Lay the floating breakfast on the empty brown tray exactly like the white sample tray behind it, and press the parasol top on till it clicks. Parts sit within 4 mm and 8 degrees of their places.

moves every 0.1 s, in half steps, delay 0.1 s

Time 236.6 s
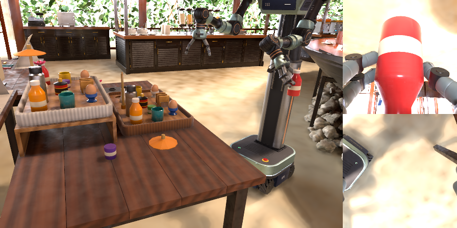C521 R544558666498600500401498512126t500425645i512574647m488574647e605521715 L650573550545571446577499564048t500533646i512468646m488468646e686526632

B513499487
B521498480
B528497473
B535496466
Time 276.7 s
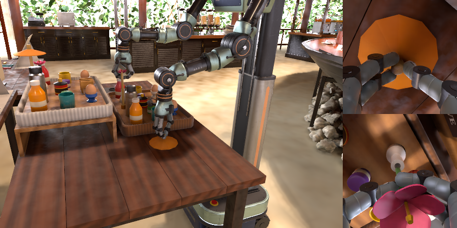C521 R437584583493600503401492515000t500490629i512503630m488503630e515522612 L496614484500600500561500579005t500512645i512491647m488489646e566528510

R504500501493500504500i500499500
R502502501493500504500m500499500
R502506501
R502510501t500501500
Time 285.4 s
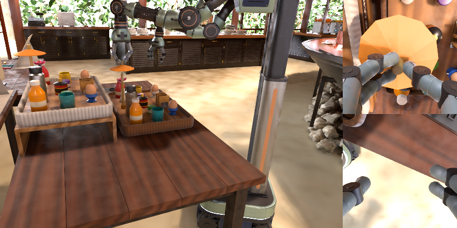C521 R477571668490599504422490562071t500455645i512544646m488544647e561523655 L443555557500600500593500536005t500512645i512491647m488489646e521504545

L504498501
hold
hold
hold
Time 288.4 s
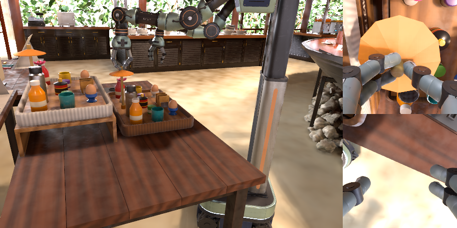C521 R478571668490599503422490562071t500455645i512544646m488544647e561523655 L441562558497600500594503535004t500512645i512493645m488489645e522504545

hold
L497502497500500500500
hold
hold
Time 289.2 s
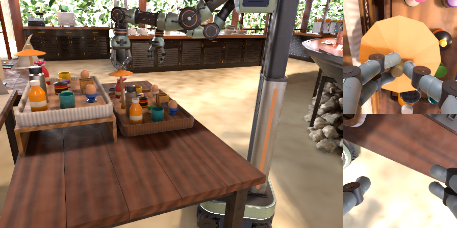C521 R477571668490599504422490562071t500455645i512544646m488544647e561523655 L441562558496600500594503535004t500511645i512493646m488489646e522504545

L511500499
L518496496
hold
L509496498
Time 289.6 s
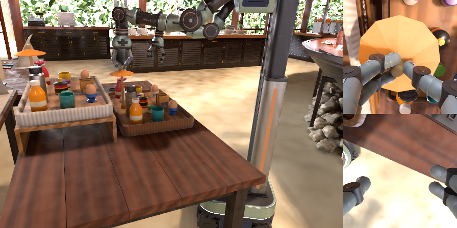C521 R477571668490599504422490562071t500455645i512544646m488544647e561523655 L442561557497600500594503535004t500512645i512493646m488489646e523506545

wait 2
Lt500493497i500504498m500505498
Lt500498499i500501499m500502499
Lt500501500i500499500m500499500
Lt500502500i500498500m500498500
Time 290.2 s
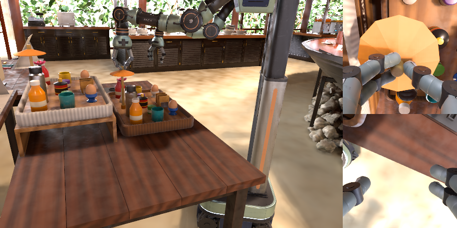C521 R477571668490599504422490562071t500455645i512544646m488544647e561523655 L443561557497600500594503535005t500512646i512493646m488488646e524507545

Lt500503500i500496500m500496500
Lt500504500i500495500m500496500
Lt500510499i500485500m500488500
Lt500509500i500487501m500491501
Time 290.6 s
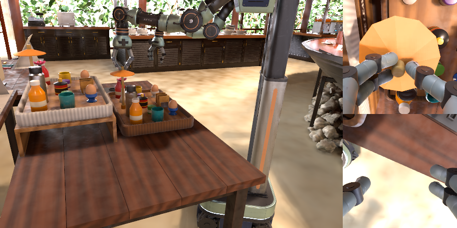C521 R477571668490599504422490562071t500455645i512544646m488544647e561523655 L443561557497600500594503535011t500515646i512489646m488485646e524507545

Li500491501m500495501
Lm500499500
L502496499i500499500
L502480499
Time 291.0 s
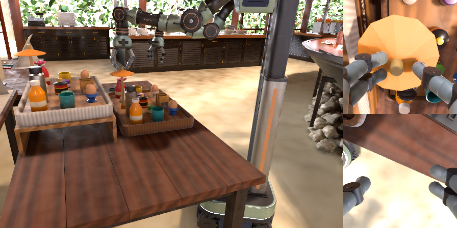C521 R477571668490599504422490562071t500455645i512544646m488544647e561523655 L443561557497600500594503535030t500524646i512478647m488477647e524507545

L504464499
L515454498500500506500
L532456496503500513500
L550466493503500519500
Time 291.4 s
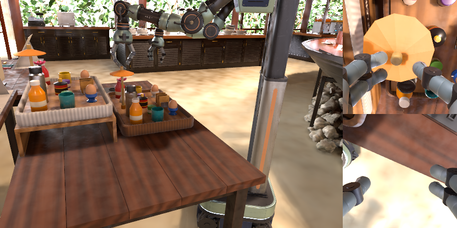C521 R477571668490599503422490562071t500455645i512544646m488544647e561523655 L444554557494600500594506535030t500524646i512477647m488477646e525508545

L561476490504500524500
L578484488504500524500
L593488486504500522500
L604492485504500516500
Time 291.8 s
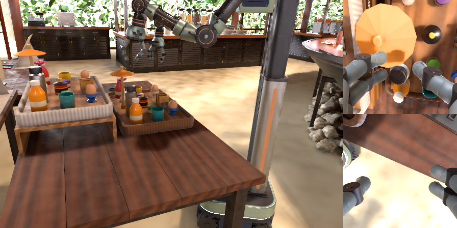C521 R477571668490599503422490562071t500455645i512544646m488544647e561523655 L457550555477597503592520535030t500524646i512477647m488477646e540521542

L606496483502500509500
L604500483500500500500
L599504486499500487500
L584504488498500483500
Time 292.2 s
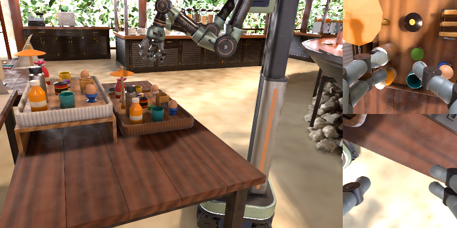C521 R477571668490599503422490562071t500455645i512544646m488544647e561523655 L478549552473596504590524535030t500524646i512477647m488477646e561531539

L563504490
L539502492498500493500
L519502497
hold
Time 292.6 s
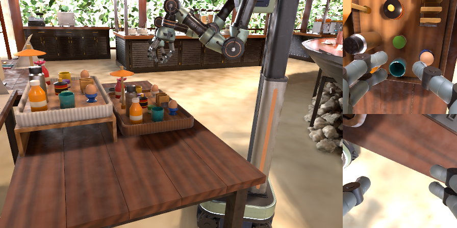C521 R477571668490599504422490562071t500455645i512544646m488544647e561523655 L489550550479598503592518535030t500524646i512477647m488477646e569533537

hold
hold
hold
hold
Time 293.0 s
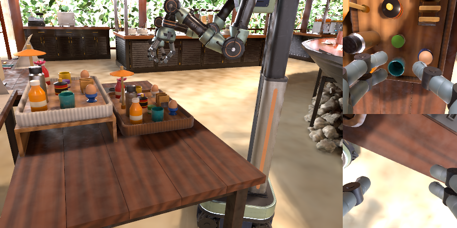C521 R477571668490599504422490562071t500455645i512544646m488544647e561523655 L489550550480598503592518535030t500524646i512477647m488477646e569533537

hold
hold
hold
hold
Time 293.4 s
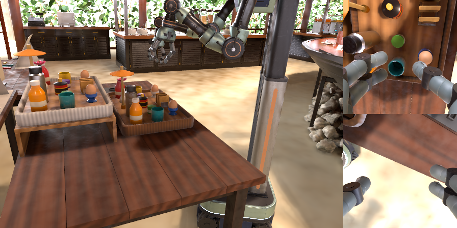C521 R477571668490599504422490562071t500455645i512544646m488544647e561523655 L489550550480598503592518535030t500524646i512477646m488477646e569533537

done
